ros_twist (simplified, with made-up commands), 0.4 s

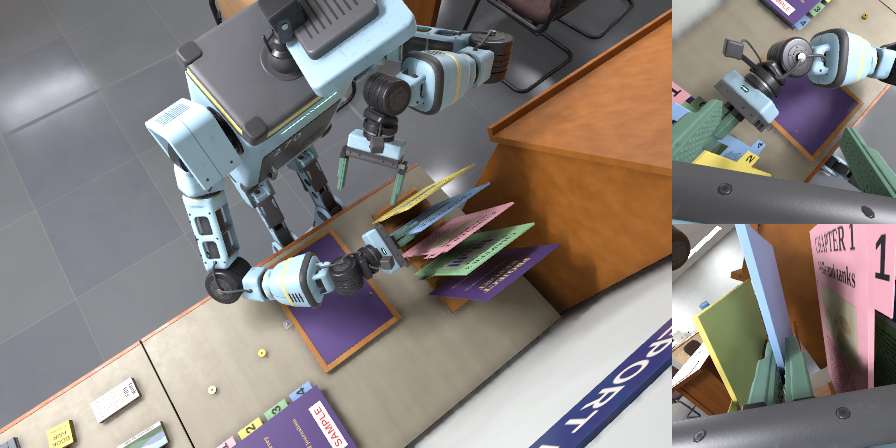R 476 33 227, 15 99 -1, 92 -14 -37, 5. L 376 -42 379, 30 -51 -81, -91 -41 -8, 110. Base. Camera 672 -401 1195, -32 28 -90, 69 72 -2

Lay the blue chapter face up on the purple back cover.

right_twist: {linear: {x: -0.025, y: -0.223, z: 0.053}, angular: {x: 0.00, y: 0.01, z: 0.00}}
right_gripper: {position: 0.000}
left_twist: {linear: {x: 0.000, y: 0.000, z: 0.000}, angular: {x: 0.00, y: 0.00, z: 0.00}}
left_gripper: {position: 0.110}
cmd_vel: {linear: {x: 0.000, y: 0.000}, angular: {z: 0.000}}
